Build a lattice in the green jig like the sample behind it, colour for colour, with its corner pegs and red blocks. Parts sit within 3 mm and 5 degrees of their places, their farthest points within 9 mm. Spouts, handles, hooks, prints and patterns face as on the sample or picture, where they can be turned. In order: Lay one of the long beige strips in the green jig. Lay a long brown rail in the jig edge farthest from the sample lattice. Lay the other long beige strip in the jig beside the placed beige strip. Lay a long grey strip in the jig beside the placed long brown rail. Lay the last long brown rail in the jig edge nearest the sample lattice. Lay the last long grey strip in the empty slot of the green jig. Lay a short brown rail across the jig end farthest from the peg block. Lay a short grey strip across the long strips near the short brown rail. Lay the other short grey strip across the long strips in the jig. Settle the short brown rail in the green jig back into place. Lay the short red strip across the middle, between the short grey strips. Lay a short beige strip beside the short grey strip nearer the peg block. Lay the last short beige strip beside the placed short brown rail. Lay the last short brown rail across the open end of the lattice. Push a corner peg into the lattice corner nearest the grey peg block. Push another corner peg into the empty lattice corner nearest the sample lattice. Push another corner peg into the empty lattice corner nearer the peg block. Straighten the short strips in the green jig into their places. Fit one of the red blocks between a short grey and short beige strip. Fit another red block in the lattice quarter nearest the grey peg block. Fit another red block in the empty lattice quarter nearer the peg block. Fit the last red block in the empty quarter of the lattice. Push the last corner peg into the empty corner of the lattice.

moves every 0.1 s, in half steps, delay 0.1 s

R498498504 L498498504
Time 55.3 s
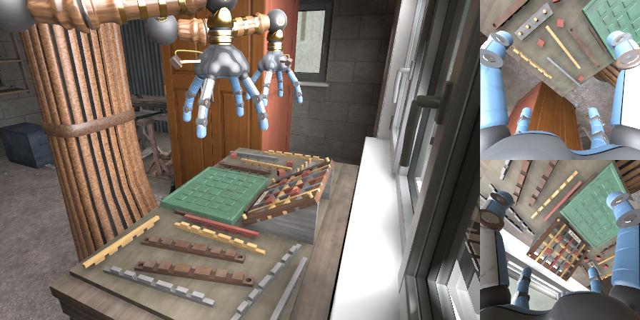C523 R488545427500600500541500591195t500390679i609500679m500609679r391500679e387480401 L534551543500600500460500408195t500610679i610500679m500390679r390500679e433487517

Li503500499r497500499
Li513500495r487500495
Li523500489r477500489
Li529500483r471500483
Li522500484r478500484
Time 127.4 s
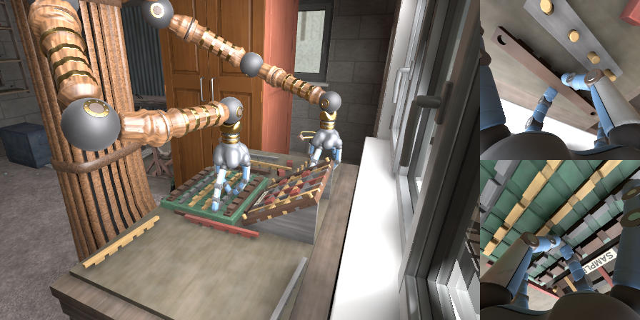C523 R492618469501600503590500457005t500488678i628500671m500512678r379500675e421538391 L587623523500600500421500561017t500517678i642500661m500481678r357500661e512522590

hold
hold
hold
hold
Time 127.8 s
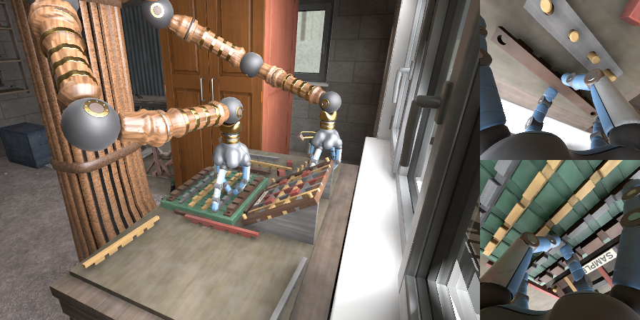C523 R492618469501600503590500457005t500488678i628500671m500512678r379500675e421538391 L587623523500600500421500561017t500517678i639500663m500481678r367500668e512522590

Rt500512493i496500502m500481488r503500501
Rt500499500i500500501m500499500r500500501
Rm500501500r500500501
Rt500499500i499500500m500501500r501500500
Rt500499499m500502499r501500500
Rt500498499i499500500m500502499
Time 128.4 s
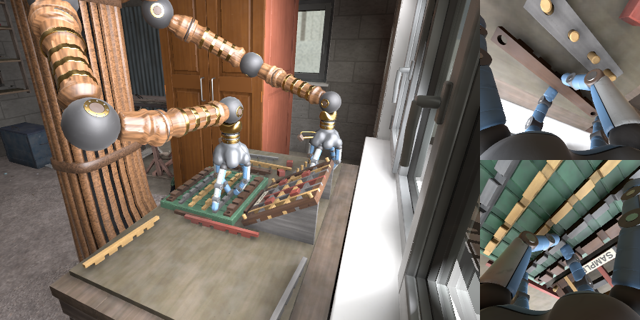C523 R492618469501600502590500457010t500485679i629500670m500514679r379500675e421538391 L587623523500600500421500561017t500517678i639500663m500481678r367500668e512522590

hold
hold
R497492501t500501500i498500502 L497488501
R497478501t500501500 L498472499
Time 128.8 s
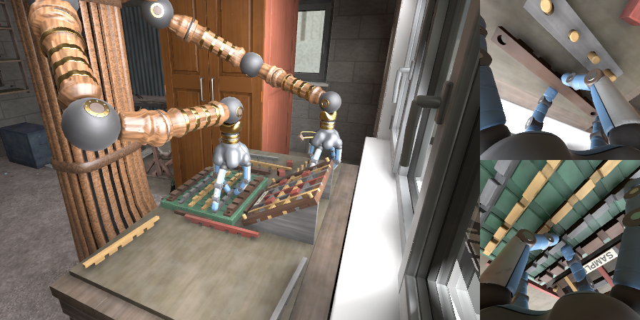C523 R492618469501600502590500457013t500483678i630500670m500516678r378500674e421538391 L587623523500600500421500561017t500517678i639500663m500481678r367500668e512522590

R497466494i501500499m500501500r496500498 L496450498500502500500
R496466482t500499501i509500493r486500491 L490426497500504500500e516468516
R494472458500502500500i512500491m500501501r484500490 L478416490500510500500e516464520
R490480431t500499501i513500490m500501501r484500489 L463422480502520501500e509474516
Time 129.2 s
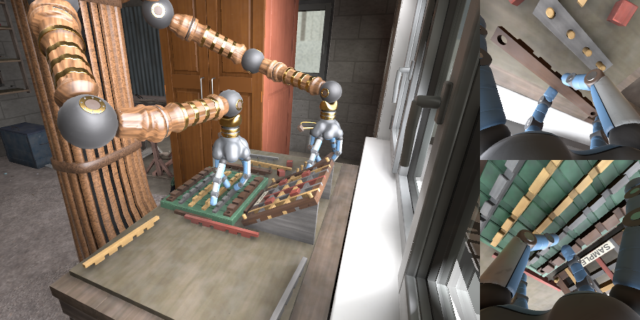C523 R492611465501600502590500456014t500483679i636500666m500517678r368500668e419535388 L585609522500600500423500564017t500517678i639500663m500481678r367500668e514516597

R487490408499502502500t500499500i509500493r488500491e458472456 L443442466501526503500e506484510
R485496398i506500495r492500493e452472455 L426464457499526502500e503492506
R486498396500502500500e448472458 L413480450500526500500
R486498396r497500498e448474462 L408492447502526501500
